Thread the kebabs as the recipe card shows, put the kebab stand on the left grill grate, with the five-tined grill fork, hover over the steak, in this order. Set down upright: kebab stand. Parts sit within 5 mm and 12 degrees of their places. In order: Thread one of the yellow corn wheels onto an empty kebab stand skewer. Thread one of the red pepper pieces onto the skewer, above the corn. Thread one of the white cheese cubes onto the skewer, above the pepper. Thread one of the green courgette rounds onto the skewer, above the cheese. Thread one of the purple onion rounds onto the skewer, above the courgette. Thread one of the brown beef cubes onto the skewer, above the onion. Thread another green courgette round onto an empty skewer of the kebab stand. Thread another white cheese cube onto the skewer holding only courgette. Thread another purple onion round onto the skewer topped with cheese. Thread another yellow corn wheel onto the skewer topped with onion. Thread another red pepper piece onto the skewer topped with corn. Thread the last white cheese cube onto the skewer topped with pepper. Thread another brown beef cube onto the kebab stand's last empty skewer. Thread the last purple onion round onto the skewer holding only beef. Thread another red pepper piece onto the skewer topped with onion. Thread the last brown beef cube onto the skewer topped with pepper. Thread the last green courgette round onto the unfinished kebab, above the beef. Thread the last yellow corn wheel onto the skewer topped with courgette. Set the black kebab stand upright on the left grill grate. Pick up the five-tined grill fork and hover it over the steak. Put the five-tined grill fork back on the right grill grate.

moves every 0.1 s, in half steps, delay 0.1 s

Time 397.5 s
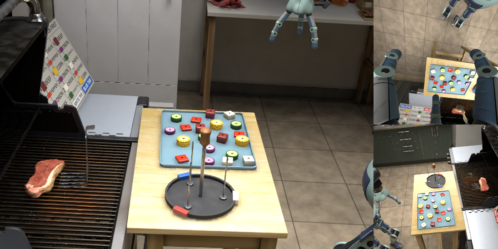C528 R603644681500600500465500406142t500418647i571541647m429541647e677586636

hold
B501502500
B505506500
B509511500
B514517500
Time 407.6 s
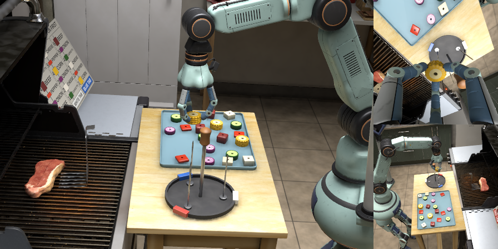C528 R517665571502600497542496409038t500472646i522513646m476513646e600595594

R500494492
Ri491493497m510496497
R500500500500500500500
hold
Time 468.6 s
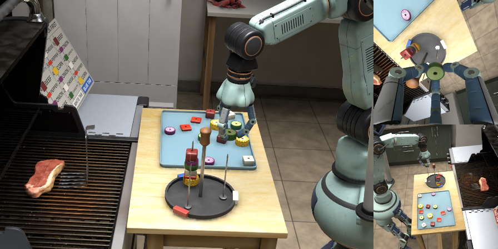C528 R541668553495600501544503410033t500475646i521512646m479512646e618587594

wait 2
R501516501
R503532500
R501550499
R503560500
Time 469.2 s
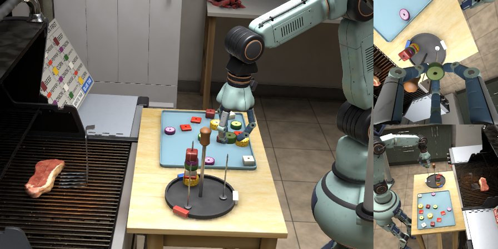C528 R541671554496600501544502410033t500475646i522512646m479512646e617588594

R501554501
R500542500
R500552500
R500564500
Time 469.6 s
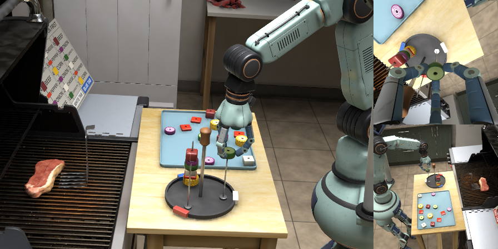C528 R541683553496600501544502410033t500475646i522512646m479512646e614589593

R500574500
R501578501
R501560501
R501540499m507494497
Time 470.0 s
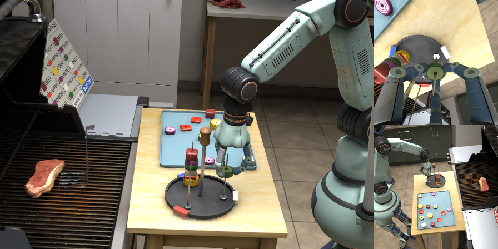C528 R541699554496600501544502410033t500475646i522512646m479512646e608591590

R501520499
hold
hold
Rt500505498i495496498m506496497
Rt500502499i498499499m502499499
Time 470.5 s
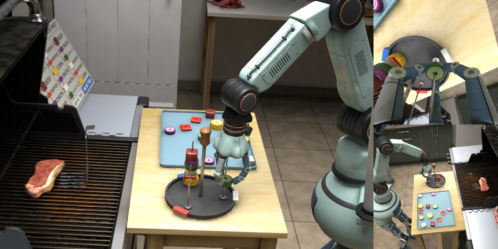C528 R541704553495600501544502410034t500475646i522512646m479512646e606592589

Rt500499500i501501500m499501500
Rt500497500i503502500m497502500
Rt500496500i503502500m497502500
hold
Ri502501500m497502500
Ri502501500
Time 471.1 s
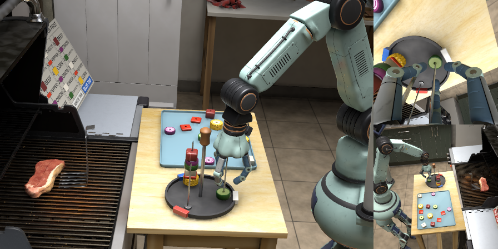C528 R541704553495600501544502410041t500471646i525514646m476514646e606592589

Rt500499501i502501501m498501501
hold
Rt500499501
Rm499500500
hold
R500496500t500499500i501500500m499501500
R500484500
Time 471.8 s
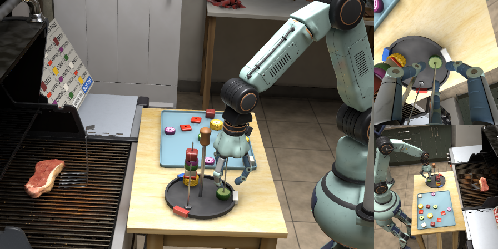C528 R541704553495600501544502410047t500469647i527516647m473515647e606592589

R500466500
R500440500
R500416500
R500402503
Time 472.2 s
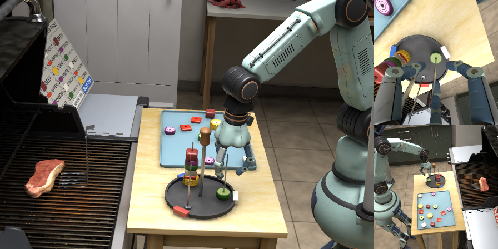C528 R541694553495600500544503410048t500468647i528516647m472516647e610590591

R503400509500504497500
R509422527500510497500
R514450547500518500500
R518474571499528499500
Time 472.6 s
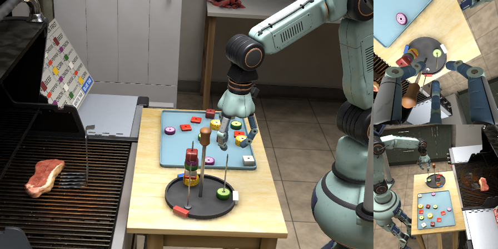C528 R543675558496600500540502408048t500468647i528516647m472516647e618587595

R519494592499534499500
R513512604499536499500
R511524605500536497500
R510530606501538499500
